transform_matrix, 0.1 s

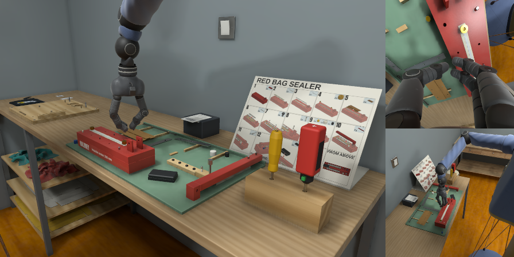R 623 8 112, -1 10 -100, -96 26 4, 4, tips 0 -13 174, 15 14 176, -15 13 176. Camera 260 -917 406, 54 79 -30, 82 -57 0
matrix: -0.266 -0.964 -0.013 0.623 -0.960 0.264 0.098 0.008 -0.091 0.039 -0.995 0.112; gripper: 0.004; thumb: 0.000 -0.013 0.174; index: 0.015 0.014 0.176; middle: -0.015 0.013 0.176

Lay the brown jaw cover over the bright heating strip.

matrix: -0.146 -0.989 -0.006 0.654 -0.987 0.145 0.069 0.051 -0.067 0.016 -0.998 0.109; gripper: 0.006; thumb: 0.000 -0.016 0.176; index: 0.015 0.016 0.177; middle: -0.015 0.015 0.177
